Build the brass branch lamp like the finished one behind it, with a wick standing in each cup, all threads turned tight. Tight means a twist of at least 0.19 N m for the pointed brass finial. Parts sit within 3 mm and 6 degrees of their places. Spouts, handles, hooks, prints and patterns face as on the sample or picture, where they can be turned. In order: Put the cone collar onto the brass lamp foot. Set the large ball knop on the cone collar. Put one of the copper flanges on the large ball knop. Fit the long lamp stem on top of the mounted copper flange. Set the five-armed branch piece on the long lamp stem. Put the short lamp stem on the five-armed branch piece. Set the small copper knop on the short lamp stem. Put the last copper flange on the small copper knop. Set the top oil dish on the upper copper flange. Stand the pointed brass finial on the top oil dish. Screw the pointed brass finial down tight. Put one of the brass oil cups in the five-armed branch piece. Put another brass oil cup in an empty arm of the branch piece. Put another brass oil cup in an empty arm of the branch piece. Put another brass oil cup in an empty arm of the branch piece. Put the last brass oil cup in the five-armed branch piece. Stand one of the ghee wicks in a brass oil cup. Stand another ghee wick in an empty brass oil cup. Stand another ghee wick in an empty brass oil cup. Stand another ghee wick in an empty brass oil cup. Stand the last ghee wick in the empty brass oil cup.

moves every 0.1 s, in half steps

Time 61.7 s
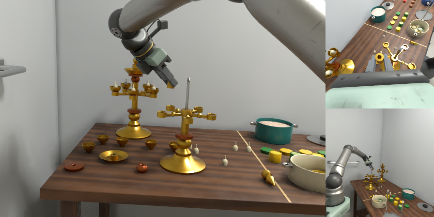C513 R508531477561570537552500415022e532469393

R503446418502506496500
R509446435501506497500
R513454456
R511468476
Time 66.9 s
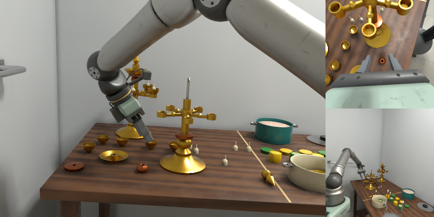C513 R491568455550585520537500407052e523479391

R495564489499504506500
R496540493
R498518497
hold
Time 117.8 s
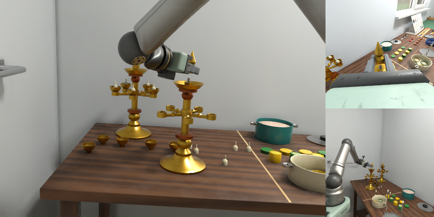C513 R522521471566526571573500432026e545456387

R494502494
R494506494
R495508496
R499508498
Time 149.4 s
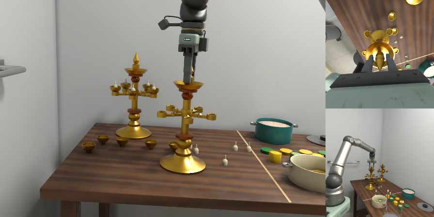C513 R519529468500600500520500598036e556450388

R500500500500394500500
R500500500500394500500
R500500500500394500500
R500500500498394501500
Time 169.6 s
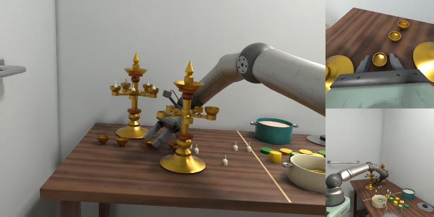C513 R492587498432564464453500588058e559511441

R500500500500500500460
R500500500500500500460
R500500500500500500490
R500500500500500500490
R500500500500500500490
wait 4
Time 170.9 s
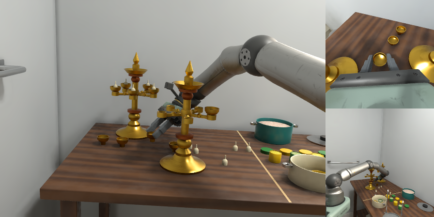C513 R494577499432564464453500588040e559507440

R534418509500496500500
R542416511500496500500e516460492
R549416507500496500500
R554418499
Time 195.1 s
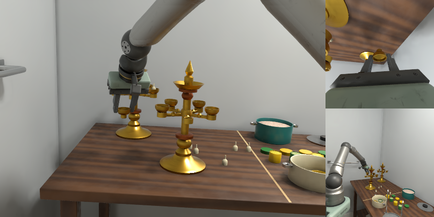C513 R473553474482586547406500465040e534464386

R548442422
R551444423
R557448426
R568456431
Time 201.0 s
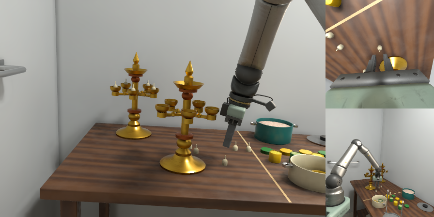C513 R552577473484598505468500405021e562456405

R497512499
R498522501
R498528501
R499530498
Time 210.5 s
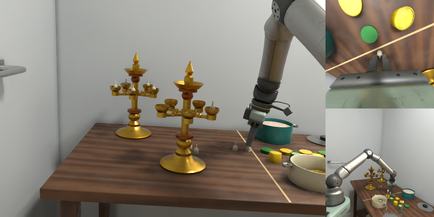C513 R579587506484598506463500407014e572477431

R500500500500500500497
hold
R500500500500500500497
hold
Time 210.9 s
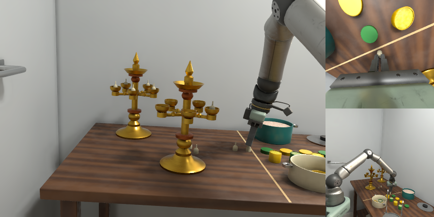C513 R579587506484598506463500407006e572477431

R500500500500500500497
hold
hold
hold
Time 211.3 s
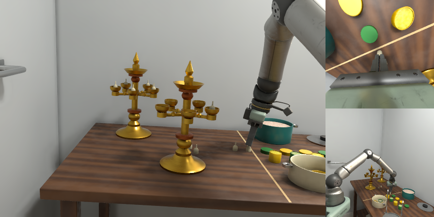C513 R579587506484598506463500407003e572477431

hold
R499482498500500500507
R496462493
R486440478500504500500
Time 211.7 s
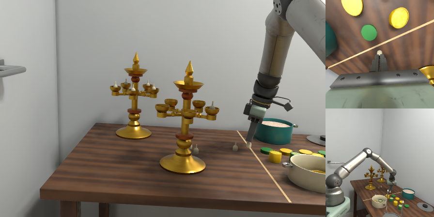C513 R579581505484598506463500407003e572474429

R475428461500506500500e479444447
R469424444500508500500
R468430430499512498500
R470436422499512498500
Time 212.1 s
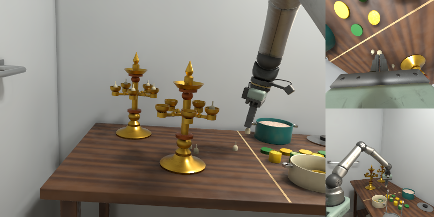C513 R573567494484598508457500410003e568460414

R469440418499512498500
R471444417497514499500
R468444416497514499500
R464446416499512498500
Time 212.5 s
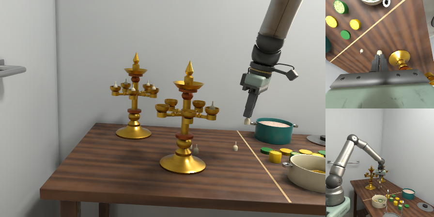C513 R565552473486599509447500415003e569447394

R458448418499514498500
R451450422498514501500
R442454428498514501500
R427460440499514498500
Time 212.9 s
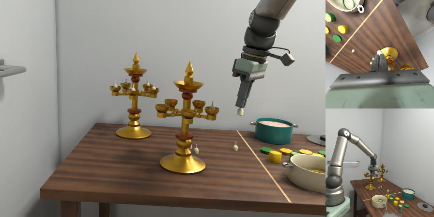C513 R553542456487599510438500422003e576439375

R415466455499514498500
R404474471500514500500e485500476
R399482483501512502500e465508489
R400490495501508502500e453512501
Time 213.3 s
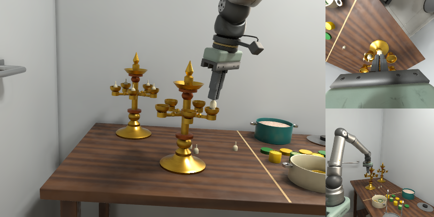C513 R532536450489599512431501428003e574438369

R410496500499508503500e449514506
R432502501
R457506499501502502500
R480504498
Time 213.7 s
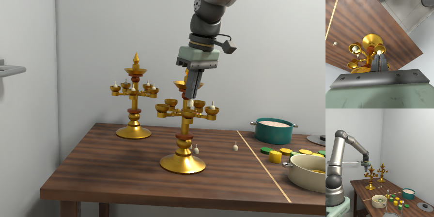C513 R519537450488598512428500430003e565441371

hold
hold
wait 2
R503506501
R503512501
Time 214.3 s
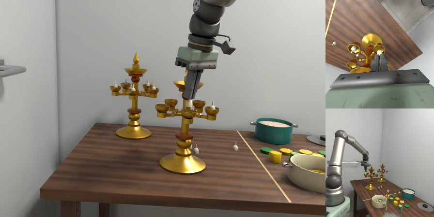C513 R518537450488598512429500430003e564441371

R500518500
R500522500
R500520500
R500514500
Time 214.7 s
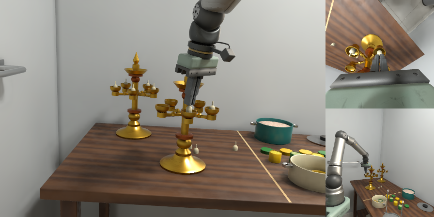C513 R519541450488598512429500430003e563442372

R500508500
R500504500500500500513
hold
hold
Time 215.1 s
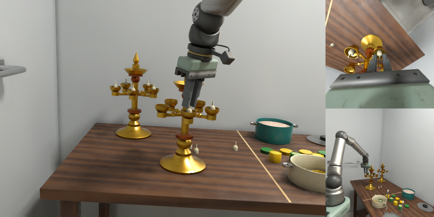C513 R519543450488598512429500430016e562442372

hold
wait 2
R506484498
R517466497499498498500
R541458498498490497500
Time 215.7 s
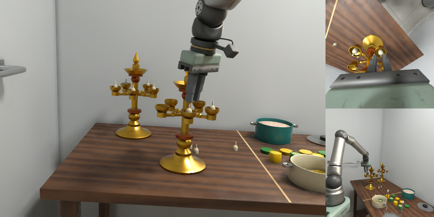C513 R521538450488599512430500429016e565441371

R566462503495484496500
R583478523493480493500
R584500544492474491504
R576520563493472488500
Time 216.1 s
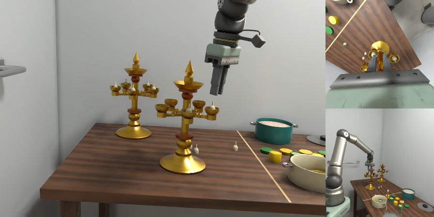C513 R539535457492600505443500418020e570440373

R568530573493474488500
R557540580493474488500
R551546584495474489500e454546581
R546550584495476489500
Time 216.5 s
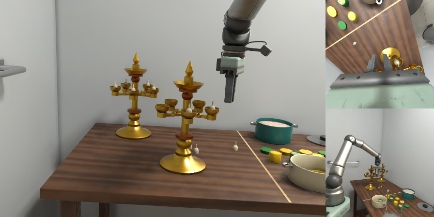C513 R551544474501600499461499408020e561448390

R542554582497478488500
R541558580498478489500
R539562577498478489500
R537568574498480489500
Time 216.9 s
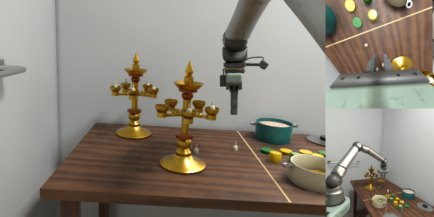C513 R561557492510599497477499403020e557461409

R537572569498480489500
R534574561501482490500
R528570551502486492500
R520554535501490494500e495546534
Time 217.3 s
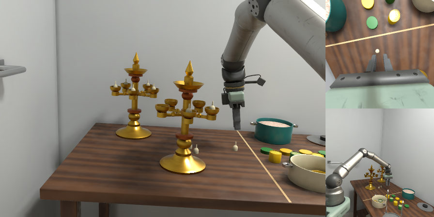C513 R567571504516599498488499401020e556476423

R513536520e496530519
R505516508
hold
hold
hold
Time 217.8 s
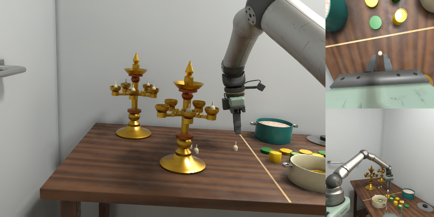C513 R569576506517598498490500400020e556480426

hold
R500506500
R500514500
R499524498
R497528499
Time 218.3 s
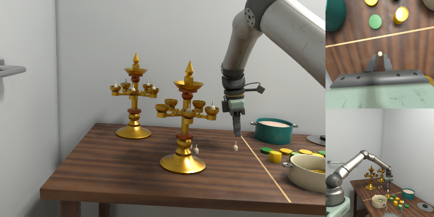C513 R569579506517598498490500401020e556481427

R497530499
R500530500
R500524500
R500516500
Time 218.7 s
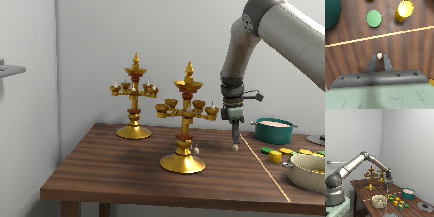C513 R568586506517598498490500401020e555484428

R500510500
R500506500
hold
R500500500500500500497
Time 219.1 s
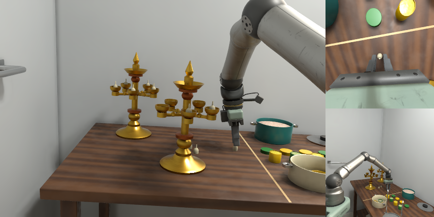C513 R568587506517598498490500401020e555485429

hold
R500500500500500500497
hold
R500500500500500500497
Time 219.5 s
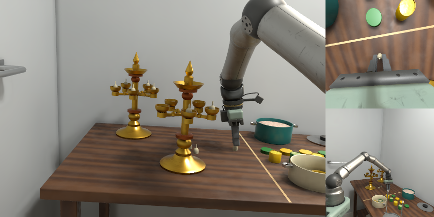C513 R568587506517598498490500401014e555485429

hold
R500500500500500500497
hold
R500500500500500500497
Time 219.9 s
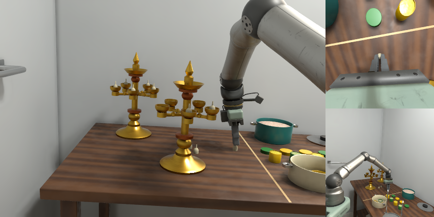C513 R568587506517598498490500401006e555485429

hold
hold
hold
R497482499
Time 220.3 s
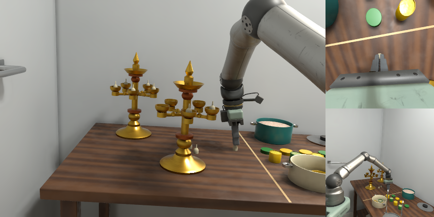C513 R568587506517598498490500401003e555485429

R493462497500500500507
R478440495
R459430491
R437430490
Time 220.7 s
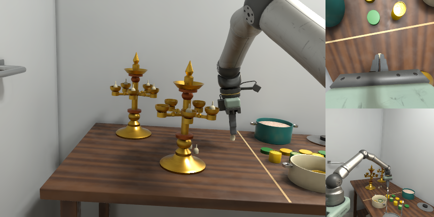C513 R563575505517599498490500401003e554479424

R421436491e473486472
R411444495499500503500e469496477
R409450494
R407454495
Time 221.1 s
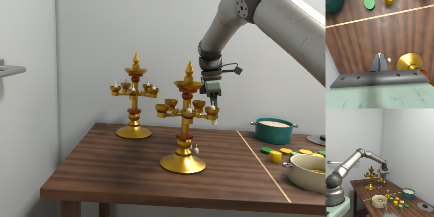C513 R545562503516599498490500401003e548477419

R404456494501500502500
R403458493
R405458492499502503500
R405458489
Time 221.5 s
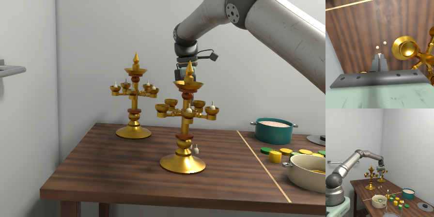C513 R523552502515599499489500401003e543481418

R406458482
R409460472
R415460464
R432462448500502500500
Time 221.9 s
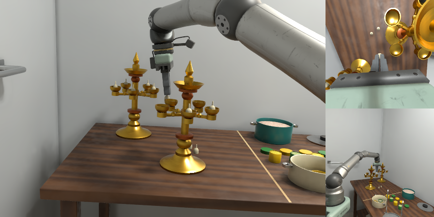C513 R503543496515599498489500401003e538486417

R452464431500504500500
R479472414500504500500e482432419
R503482404499504498500
R517490404
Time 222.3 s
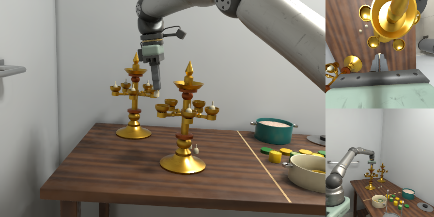C513 R497537478515599498486500401003e534473401

R526496415500502496500
R520502438
R509504461499502498500
R505504482
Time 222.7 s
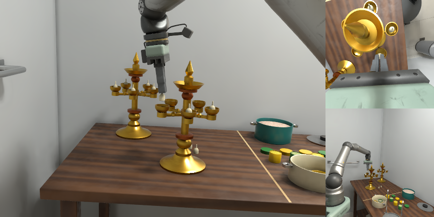C513 R501537463517599498485500401003e537462389

R501500494
hold
hold
hold
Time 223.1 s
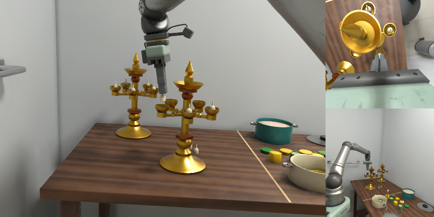C513 R501537463517599497485500401003e538462388

R500506500
R500512500
R500520500
R500522500
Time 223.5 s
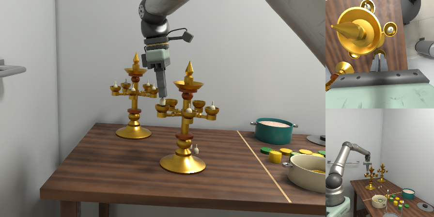C513 R501540463517599497485500401003e537462389

R500520500
R500514500
R500508500
R501504502500500500513
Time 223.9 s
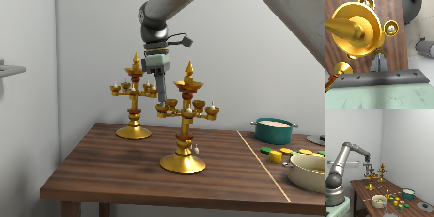C513 R501543463517599497485500401003e537463389

hold
R500502500
hold
hold
hold
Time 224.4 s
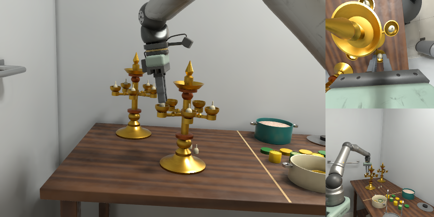C513 R501543463517599497485500401016e537463389

R496482505500498500500
R494464516501496502500
R492454540502490506500
R494456565500482512500
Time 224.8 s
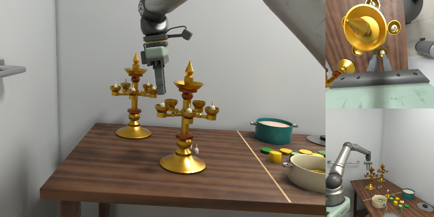C513 R500536467515599499489500401016e538463392

R506476584499474517500
R519498594500470519504
R534518595498470520500
R545530590498470520500e533528567
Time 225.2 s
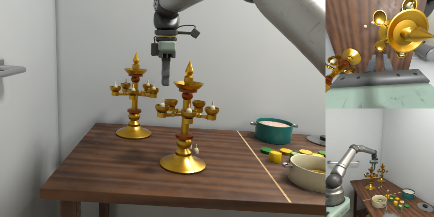C513 R504535487502600499510499401020e543469406

R552542583498470520500e535530563
R554552575497472518500
R557562563496472517500
R556570552497472514500
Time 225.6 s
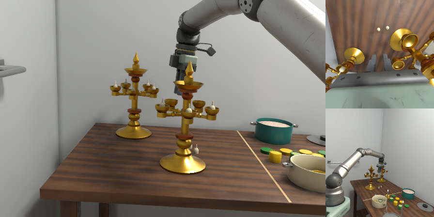C513 R516546503488599496532500405020e552477421

R550582534498474511500
R541592517497478507500
R532594499499482503500
R522588486500486500500
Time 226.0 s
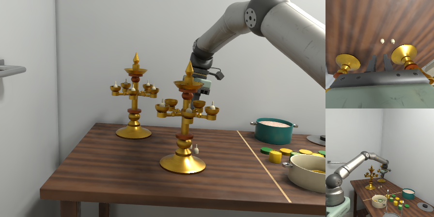C513 R526566508484598491548500412020e557483429

R514566484502492499500e492508503
R506544491502496499500e490508499
R502520496
hold
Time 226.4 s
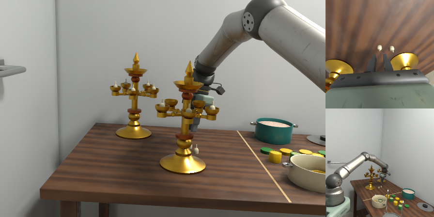C513 R528577506485598491552500415020e556485429

hold
hold
hold
R499506498
R499512498
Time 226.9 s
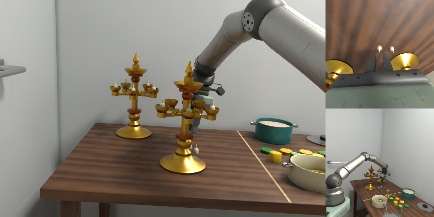C513 R527577505485598491552500414020e556485429

R499522498
R500528500
R500532500
R499530498
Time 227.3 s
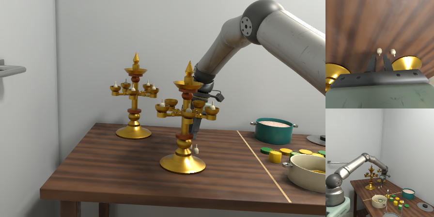C513 R527583505485598491552500414020e555487430

R499524498
R500518500
R501510502
R501504502
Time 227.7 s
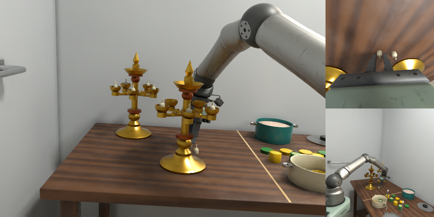C513 R527587505485598491552500414020e555489431

hold
R500500500500500500497
hold
R500500500500500500497
hold
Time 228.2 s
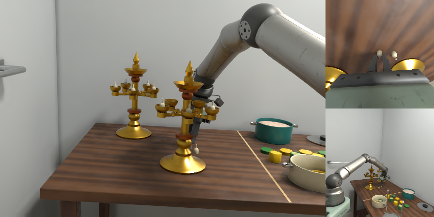C513 R527587505485598491552500414014e555490431

R500500500500500500497
hold
R500500500500500500497
hold
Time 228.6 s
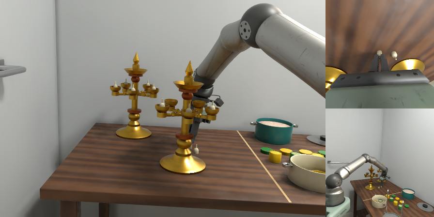C513 R527587505485598491552500414007e555490431

R500500500500500500497
hold
hold
hold
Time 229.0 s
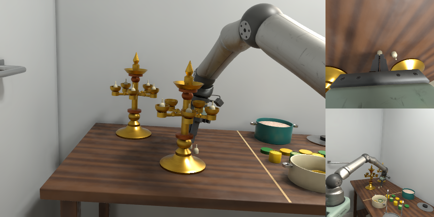C513 R527587505485598491552500414003e555490431

R500482500
R501460502500498500507
R504432507
R506412510498498501500
